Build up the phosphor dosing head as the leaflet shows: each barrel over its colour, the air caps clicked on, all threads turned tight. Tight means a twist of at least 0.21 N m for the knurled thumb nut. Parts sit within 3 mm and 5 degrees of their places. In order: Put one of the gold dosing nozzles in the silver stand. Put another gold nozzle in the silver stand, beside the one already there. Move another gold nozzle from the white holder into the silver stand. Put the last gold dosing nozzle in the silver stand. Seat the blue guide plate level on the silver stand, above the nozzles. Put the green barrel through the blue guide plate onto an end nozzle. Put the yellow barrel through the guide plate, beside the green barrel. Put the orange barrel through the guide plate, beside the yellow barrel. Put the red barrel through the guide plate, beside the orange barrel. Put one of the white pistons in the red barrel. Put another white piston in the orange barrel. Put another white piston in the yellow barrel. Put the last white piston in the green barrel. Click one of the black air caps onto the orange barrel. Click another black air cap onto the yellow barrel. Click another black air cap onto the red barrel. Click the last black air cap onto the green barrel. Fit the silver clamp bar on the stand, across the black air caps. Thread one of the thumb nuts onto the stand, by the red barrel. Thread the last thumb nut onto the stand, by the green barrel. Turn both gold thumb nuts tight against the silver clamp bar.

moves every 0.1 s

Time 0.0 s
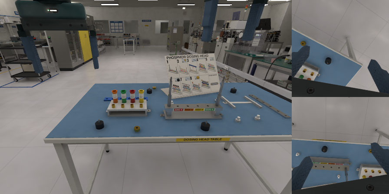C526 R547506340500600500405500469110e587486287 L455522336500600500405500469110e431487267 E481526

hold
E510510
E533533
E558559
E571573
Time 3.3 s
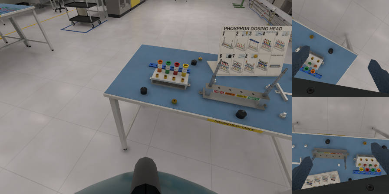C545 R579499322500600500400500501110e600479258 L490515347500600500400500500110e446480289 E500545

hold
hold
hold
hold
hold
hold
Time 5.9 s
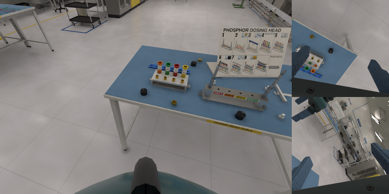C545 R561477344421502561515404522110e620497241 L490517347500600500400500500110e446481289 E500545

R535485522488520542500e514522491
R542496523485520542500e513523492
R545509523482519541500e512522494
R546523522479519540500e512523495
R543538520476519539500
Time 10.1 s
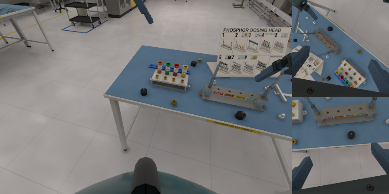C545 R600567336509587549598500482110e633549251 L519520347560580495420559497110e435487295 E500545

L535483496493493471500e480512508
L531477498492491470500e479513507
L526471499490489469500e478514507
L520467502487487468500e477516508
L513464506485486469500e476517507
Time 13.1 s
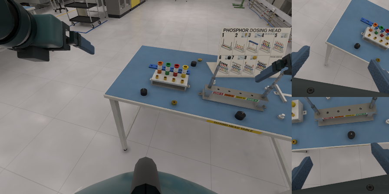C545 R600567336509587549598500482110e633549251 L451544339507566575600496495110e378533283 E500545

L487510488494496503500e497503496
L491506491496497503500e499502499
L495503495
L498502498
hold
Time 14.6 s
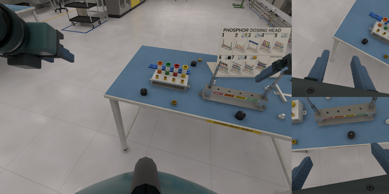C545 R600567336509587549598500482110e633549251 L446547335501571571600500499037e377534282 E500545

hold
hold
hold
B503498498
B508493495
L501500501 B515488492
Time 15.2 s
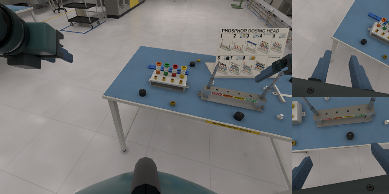C545 R600567336509587549598500482110e633549251 L446547335501571571600500499034e377534282 E500545

B521483488
B526479485
B531474482
B536471480
B539468477
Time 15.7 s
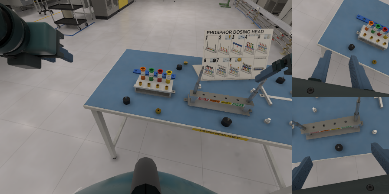C545 R600567336509587549598500482110e631549250 L447547335501571571600500499034e375534279 E500545

B542465475
B545462474
B546461473
B547461472
B547461472
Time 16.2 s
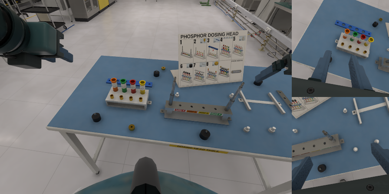C545 R600567336509587549598500482110e630549249 L447547335501571571600500499034e374534278 E500545

B546461473
B545462474
B543465475
B540467477
B536470479
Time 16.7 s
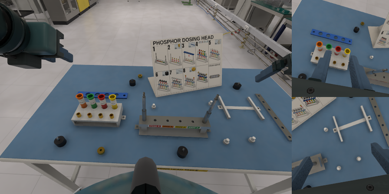C545 R600567336509587549598500482110e631549249 L447547335501571571600500499034e375534279 E500545

B532474482
B527478484
B521482487
B516487490
B510492494
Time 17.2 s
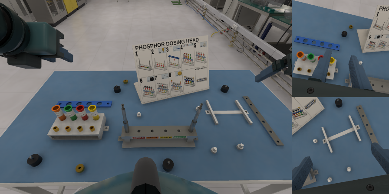C545 R600567336509587549598500482110e632549250 L446547335500571571600500499034e376534281 E500545

hold
hold
hold
hold
hold
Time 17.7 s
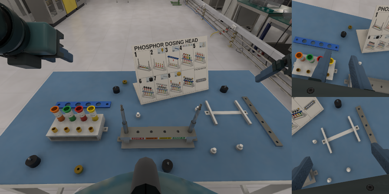C545 R600567336509587549598500482110e633549251 L447547335501571571600500499034e377534282 E500545

hold
hold
L500507500498500500500
L500516500496500500500
L499529499493500500500
L498540498491500500500
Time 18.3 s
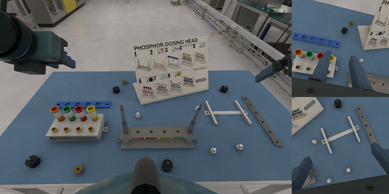C545 R600567336509587549598500482110e633549251 L446553335501575567600500499034e377537282 E500545

L498550498488500500500
L498555498487500500500
L498557498488499500500
L498557498490499500500
L498556499
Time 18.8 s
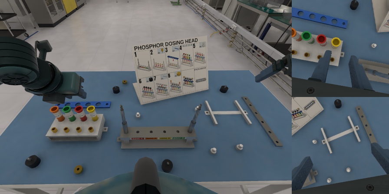C545 R600567336509587549598500482110e633549251 L445582334500587550600500500034e376546280 E500545

L498555500502500500500
L498554502509500500500
L498551503514500500500
L498547503515500500500e498519488
L499541502514500500500
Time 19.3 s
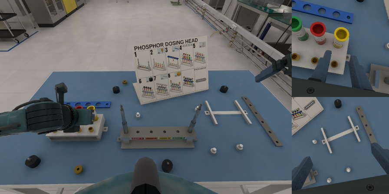C545 R600567336509587549598500482110e633549251 L444608334500580560600500500034e374558274 E500545

L500530502511500500500
L500519501507500500500
L500509501
hold
L500500500
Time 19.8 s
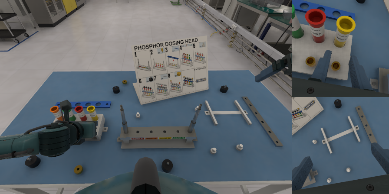C545 R600567336509587549598500482110e633549251 L444619335499571571600500501034e375563273 E500545

hold
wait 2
L498503498
L497507496
L498513497
L499516499
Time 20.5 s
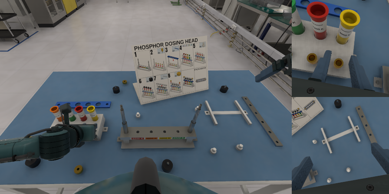C545 R600567336509587549598500482110e633549251 L443623334500571571600500500034e375564272 E500545

L500516499
L500512499
L500506500
L500504500500500500466
hold
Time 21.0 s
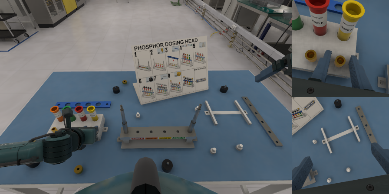C545 R600567336509587549598500482110e633549251 L443626334499570571600500500031e375566272 E500545

hold
hold
hold
hold
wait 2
L499499500
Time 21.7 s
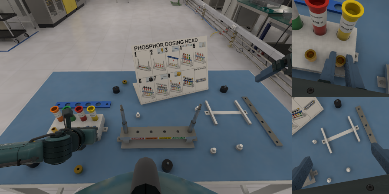C545 R600567336509587549598500482110e633549251 L443626334500570571600500500017e375566272 E500545

L499494500
L501483500
L504476498499500500500
L511476493495501500500
L520481487490502500500
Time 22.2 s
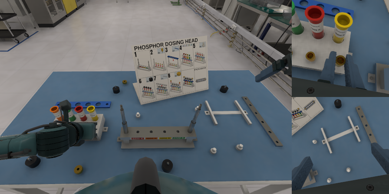C545 R600567336509587549598500482110e633549251 L446617332500574567600500500017e375563273 E500545

L533489480485503500500
L544496475482504500500
L551499475483504501500
L554499479486505501500
L557497486491505500500
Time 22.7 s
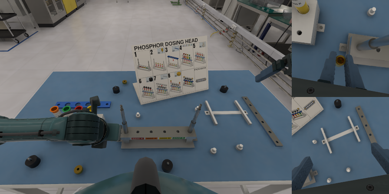C545 R600567336509587549598500482110e633549251 L471615320503590544600500492017e391568292 E500545

L558494492496505500500
L559492496499505500500
L559492498500505500500
L559493500501505499500
L558495503504505498500
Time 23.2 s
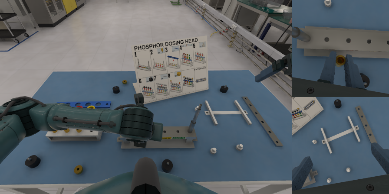C545 R600567336509587549598500482110e633549251 L502611318507590543599500483017e422572308 E500545

L557499510509505497500
L555504516514504497500
L550507521518504496500
L544507522518504495500
L532506518515504496500
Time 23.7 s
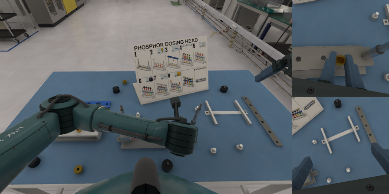C545 R600567336509587549598500482110e633549251 L529614327516575564597500476017e446573311 E500545

L521504512510503497500
L510502506
hold
L500500501501500500500
hold
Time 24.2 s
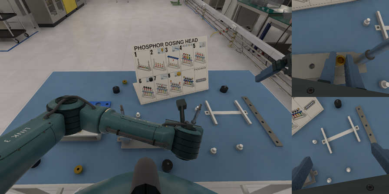C545 R600567336509587549598500482110e633549251 L533614329518570569597500474017e449573310 E500545

hold
L500503500
L500506501
L500511501
L500514500
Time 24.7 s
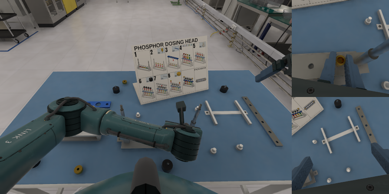C545 R600567336509587549598500482110e633549251 L533618330518570569597500474017e449574310 E500545

L500515500
L500515500
L500512500
L500508499
L500504499
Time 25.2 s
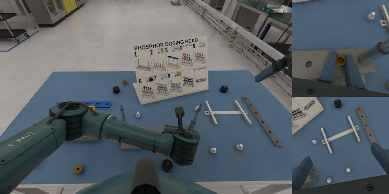C545 R600567336509587549598500482110e633549251 L533623330518570569597500474017e450576309 E500545

hold
hold
L499505499498500500513
hold
hold
hold
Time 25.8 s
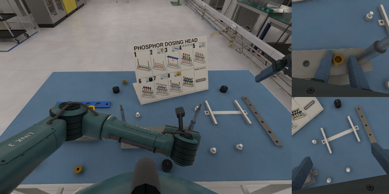C545 R600567336509587549598500482110e632549251 L533623329519570569596499474029e449577309 E500545

L496502501
L496498501
L496491501
L498480500
L492476498498499501500
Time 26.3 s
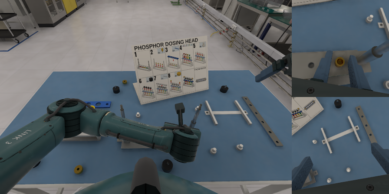C545 R600567336509587549598500482110e633549251 L532617329518571568597499474030e449575309 E500545

L481479496496497501500
L468485493493494501500
L456491489490492501500
L448496487489491502500
L444499486488490502500
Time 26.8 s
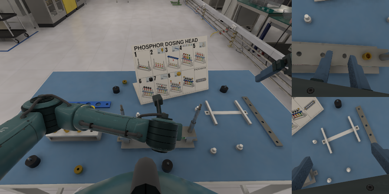C545 R600567336509587549598500482110e633549251 L511611324509581558599499487030e435572311 E500545

L442500486488490502500
L442500486488490501500
L442501489490490501504
L442502492492490501500
L442504496495490501500
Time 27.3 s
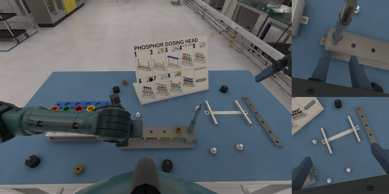C545 R600567336509587549598500482110e633549251 L480611319499590543600499504034e409572303 E500545

L442505499498490501500
L442506503501490501500
L443506508504490501500
L444507514508490502500
L446509520513490504500
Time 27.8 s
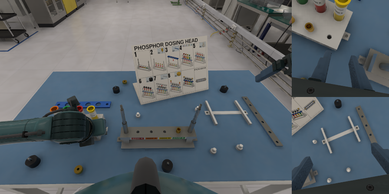C545 R600567336509587549598500482110e633549251 L450615324488586549597500522034e384566285 E500545

L449509523516491505500
L454508523516492505500
L463505519514493504500
L474504513510495503500
L485502507506498502500
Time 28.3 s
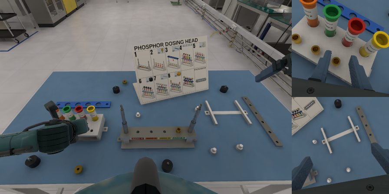C545 R600567336509587549598500482110e633549251 L431618333476571566594500534034e375563272 E500545

L494501503502499501500
hold
hold
hold
L500505500
L500510500
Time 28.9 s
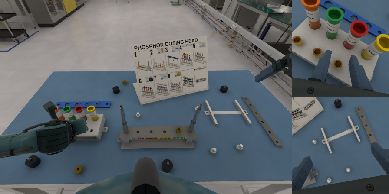C545 R600567336509587549598500482110e633549251 L430619334475571566594500535034e375563272 E500545

L500515500
L500517500
L501515500
L501511500
L500506500
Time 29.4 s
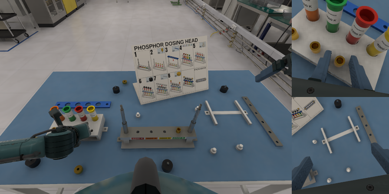C545 R600567336509587549598500482110e633549251 L430626334475571566594500535034e376566272 E500545

hold
hold
L500503500500500500466
hold
L499503500499500499500
hold
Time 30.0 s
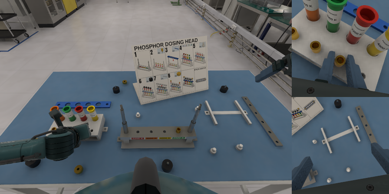C545 R600567336509587549598500482110e633549251 L430626334475570567594500535018e376566272 E500545

hold
hold
L501503500
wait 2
L501498500
L501492500
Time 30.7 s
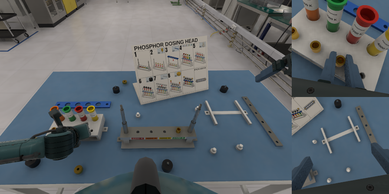C545 R600567336509587549598500482110e633549251 L430626333476571566594500535017e376566272 E500545

L501482500
L504475499
L513474496500502500500
L523477493500505500500
L537482489500507500500
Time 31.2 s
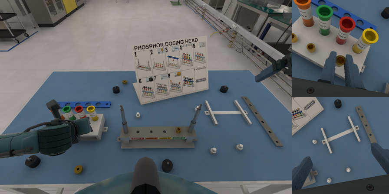C545 R600567336509587549598500482110e633549251 L437614331479571567595500530017e376564274 E500545

L548487486501509501500e523514530
L555490483500510501500e532518536
L557491483500511500500e538520536
L558493484500511500500e543521535
L558494487500511500500
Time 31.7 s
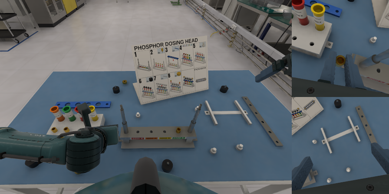C545 R600567336509587549598500482110e633549251 L467609322492571570599500511017e394574291 E500545

L559496491500511500500
L560498494500511500500
L561499496500511500500
L561500498500511499500
L558503502500512499500
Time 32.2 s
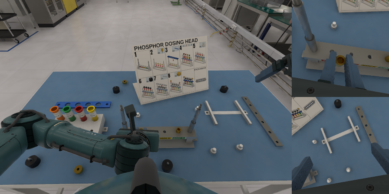C545 R600567336509587549598500482110e633549251 L499608320506571571600500492017e422580304 E500545

L553506508500512500500
L545510516500511500500
L536513522500509499500
L525512521500507499500
L514508516500505499500
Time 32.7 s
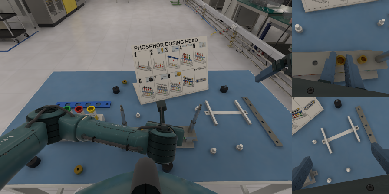C545 R600567336509587549598500482110e633549251 L518614328517571569597500476017e436579307 E500545

L506504509
hold
hold
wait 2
L500503500
L500506500
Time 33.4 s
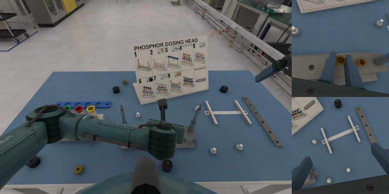C545 R600567336509587549598500482110e633549251 L519614330518571568597500474017e435579307 E500545

L500511500
L499514500
L499515500
L500514500
L500512500
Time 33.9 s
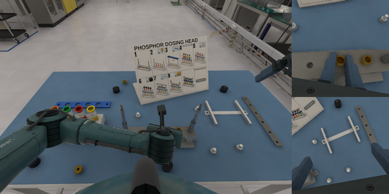C545 R600567336509587549598500482110e633549251 L519622330518571568597500475017e435582306 E500545

L500508500
L500504500
hold
hold
L500504500499500501513
hold
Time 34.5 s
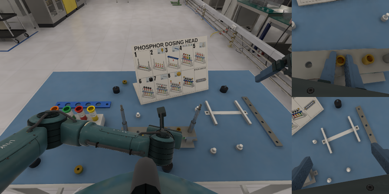C545 R600567336509587549598500482110e633549251 L519623330518570569597500474017e435582305 E500545

hold
hold
hold
hold
L503501499
L503497499
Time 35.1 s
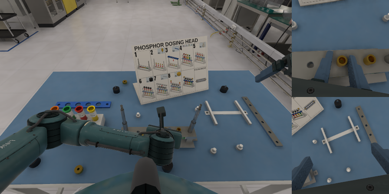C545 R600567336509587549598500482110e633549251 L519623330517570569597501475029e435582306 E500545

L502490499
L498480499499500500500
L491477496497499500500
L482479492493497501500
L470485486488494502500
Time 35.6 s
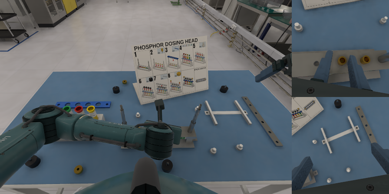C545 R600567336509587549598500482110e633549251 L515614328516574565597500476030e433579307 E500545

L458491481484492503500
L450497479483491503504
L446500481485490503500
L444502486488490502500
L444503493492490501500
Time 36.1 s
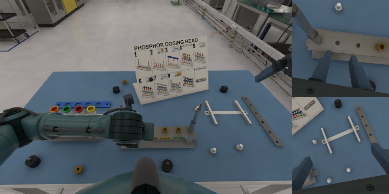C545 R600567336509587549598500482110e633549251 L490612319504589545600499492034e414578302 E500545

L443504498497490501500e450496474
L442505502500490501500
L442506505503490501500
L443505509505490501500
L444506513508490502500
